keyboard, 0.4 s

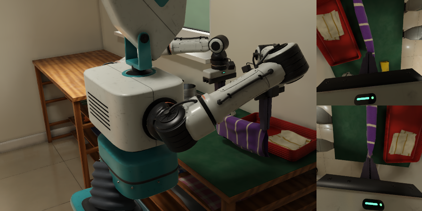R 347 536 1164, 3 100 2, 88 -4 48, 2. L 223 536 1362, 3 100 2, -87 4 -48, 1. Base. Camera 702, -2 35 94, 100 5 0

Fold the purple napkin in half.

R> d8 r9 w2 x1 L> d16 r9 w10 x1
